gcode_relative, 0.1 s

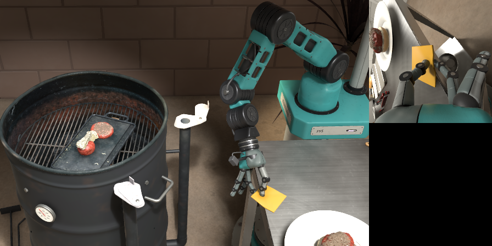R 470 -297 910, 70 18 -69, -43 -66 -61, 2, tips 0 -9 123, 19 84 110, 0 8 125, -19 84 111. Camera 1424 -590 1939, -78 6 -62, 5 100 2

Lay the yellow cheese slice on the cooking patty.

G91 G1 X0.0 Y0.0 Z0.0 A0.0 B0.0 C0.0 S0.0
M100 (thumb) 0.0 4.2 -1.5
M100 (index) 0.0 -1.5 1.4
M100 (middle) 0.0 -2.5 -3.2
